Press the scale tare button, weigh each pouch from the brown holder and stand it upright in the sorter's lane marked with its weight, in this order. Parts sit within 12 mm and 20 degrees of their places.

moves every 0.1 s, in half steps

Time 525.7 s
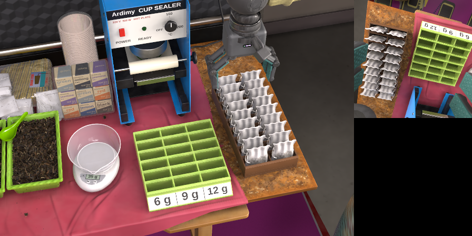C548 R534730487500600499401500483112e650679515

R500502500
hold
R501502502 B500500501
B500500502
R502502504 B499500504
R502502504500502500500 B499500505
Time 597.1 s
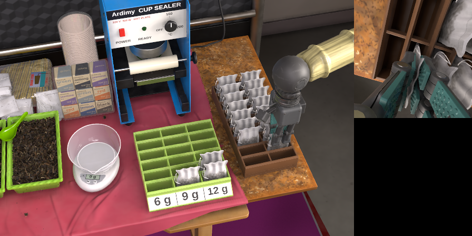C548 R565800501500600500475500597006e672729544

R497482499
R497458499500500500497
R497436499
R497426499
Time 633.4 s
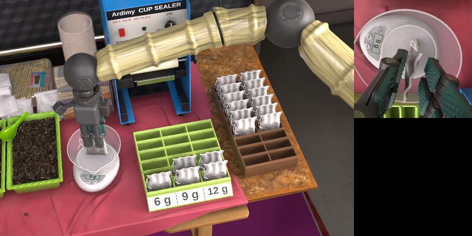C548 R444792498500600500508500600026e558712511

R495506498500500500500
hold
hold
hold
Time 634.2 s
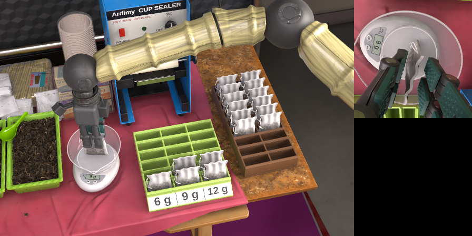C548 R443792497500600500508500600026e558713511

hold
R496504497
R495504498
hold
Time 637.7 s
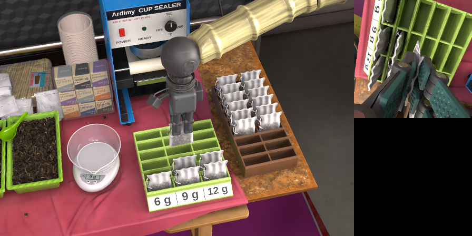C548 R500774490500600500479500598006e607698533

hold
hold
R497504499
hold
R497512499
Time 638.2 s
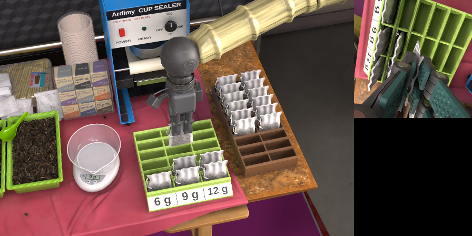C548 R500774490500600500479500598006e606698533

R499526498
R500546500
R498562501
R496568500
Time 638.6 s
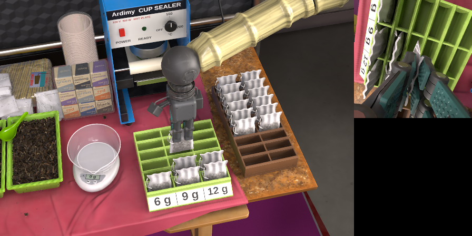C548 R500783490500600500479500598006e605701534

R497562499
R498556501
R498552501
R496546500e519524515
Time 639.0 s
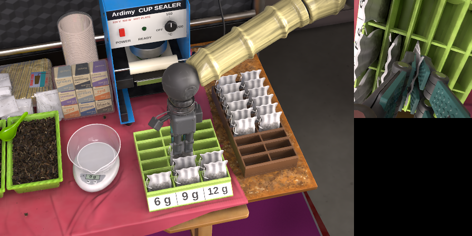C548 R500795490500600500479500598006e603705535

R497536499
R497524499
hold
hold
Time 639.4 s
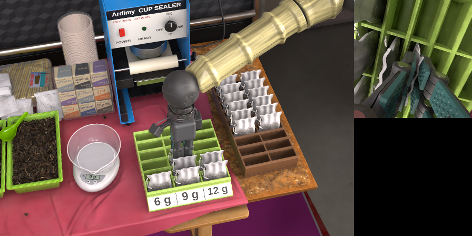C548 R500799490500600500479500598006e602708536

R497504499500500500514
hold
hold
R498504501
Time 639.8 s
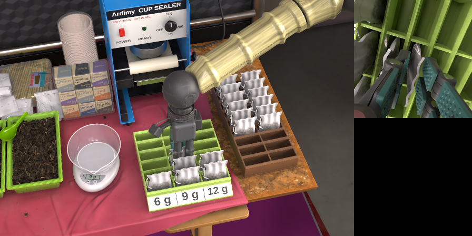C548 R500799490500600500479500598020e602708536

R498494501
R497476499
R500458500
R504448503
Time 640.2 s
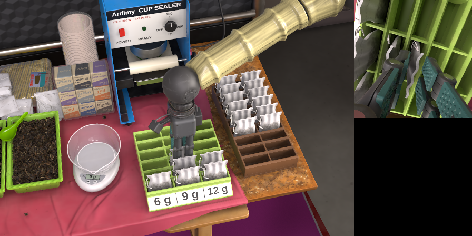C548 R501794490500600500479500598020e603706535

R515452508
R532464519
R555480533
R574494543499498498500
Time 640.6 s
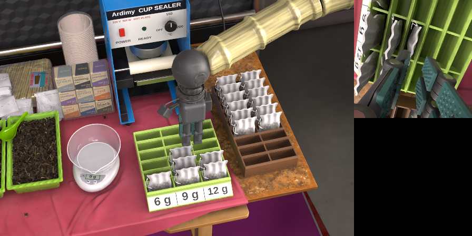C548 R508786494499600500479500598020e613703537

R584500547
R588502550
R586504551502498499500e635542528
R586504551
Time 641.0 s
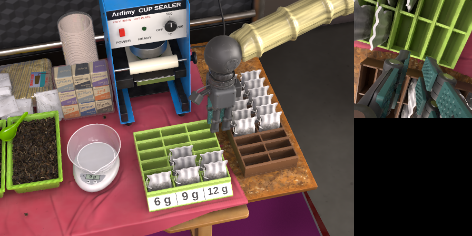C548 R527785504499600500477500597020e635708543

R580508547501498497500
R566512538
R548518527
R526524516
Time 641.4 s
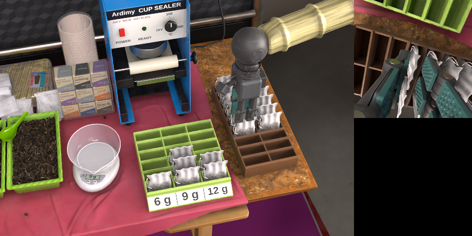C548 R542787513499600500476500597020e653716545

R510520506
R501512502
hold
hold
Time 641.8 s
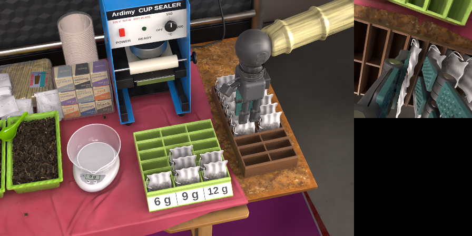C548 R543790514500600500476500597020e654717545

hold
R496516500500498500500
R498530501
R499540503
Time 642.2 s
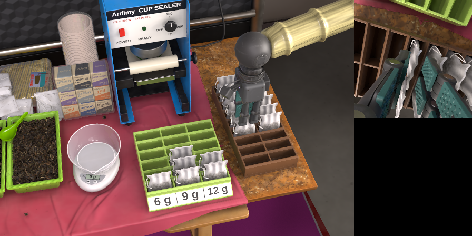C548 R543793514500600500475500597020e654718545

R498540501
R497532499
R497522499
R497514499
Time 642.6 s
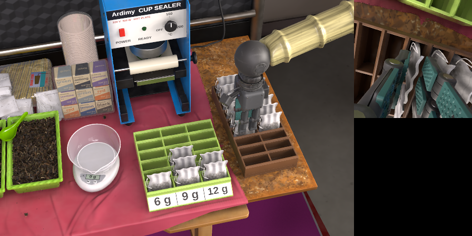C548 R543799514500600500475500597020e653719546

R497508499
hold
R498502501500500500486
hold
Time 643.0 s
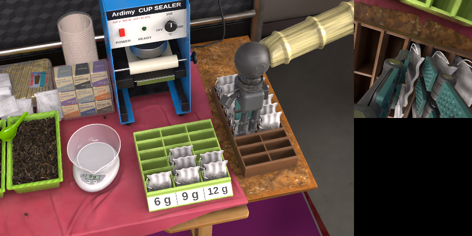C548 R543800514500600500475500597018e653720546

hold
R497504499
R497500499
R497482499
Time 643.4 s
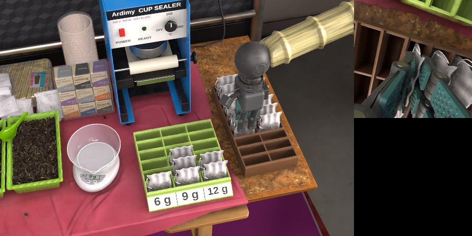C548 R544799514500600500475500597008e654720546

R497458499
R497436499500500500497e538500496
R497424499e540496495
R497426499e535492494
